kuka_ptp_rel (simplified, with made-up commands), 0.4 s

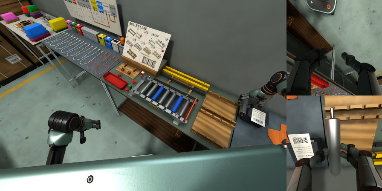R joints 12 63 59 61 -87 -77, 399 -693 131, 0 0 -100, 64 77 0, 25, tips 0 -21 144, 12 21 146, -12 21 146. L joints -19 19 140 17 -107 -66, 330 269 130, 21 0 -98, -15 99 -3, 36, tips 0 27 145, 12 -26 146, -12 -26 147. Torso joints 891. Base. Camera 123 -8 731, 55 -4 -83, -8 -100 0

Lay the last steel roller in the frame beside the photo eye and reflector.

R: PTP_REL {A1 0.17, A2 -0.13, A3 0.11, A4 -0.26, A5 -0.16, A6 0.13}
R: GRIP(10.2)
L: PTP_REL {A1 0.14, A2 0.32, A3 -0.24, A4 0.35, A5 0.13, A6 0.21}
L: GRIP(36.1)
SET_base({forward 2.8, left 0.0, turn_left 5.53})
